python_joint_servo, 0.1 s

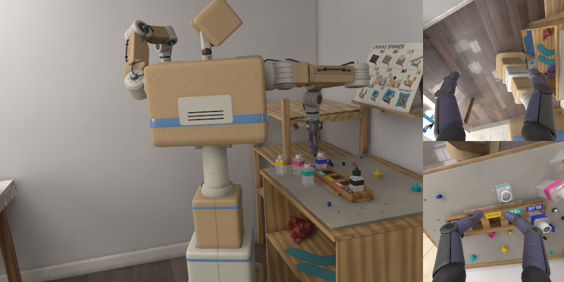R joints 73 75 -86 130 -83 -12 137, 247 -403 178, 0 0 -100, 99 12 0, 38, tips 0 -28 146, 0 27 146. L joints 138 13 -142 72 -71 55 -134, 455 280 450, 0 0 -100, 0 -100 0, 126, tips 0 75 146, 0 -74 147. Torso joints 629. Base. Camera -1441 -237 679, 96 16 -24, 15 -99 -8
right.servo_j([1.269, 1.308, -1.499, 2.261, -1.446, -0.208, 2.390])
right.gripper.move(0.038)
right.move_thumb(0.000, -0.028, 0.146)
right.move_index(0.000, 0.027, 0.146)
left.servo_j([2.409, 0.228, -2.478, 1.260, -1.247, 0.956, -2.337])
left.gripper.move(0.126)
left.move_thumb(0.000, 0.075, 0.146)
left.move_index(0.000, -0.074, 0.147)
torso.move(0.629)
base.move(0.000, 0.000, 0.000)

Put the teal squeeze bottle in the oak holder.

right.servo_j([1.362, 1.174, -1.686, 2.154, -1.351, -0.243, 2.202])
right.gripper.move(0.037)
left.servo_j([2.413, 0.227, -2.478, 1.260, -1.249, 0.960, -2.338])
torso.move(0.628)
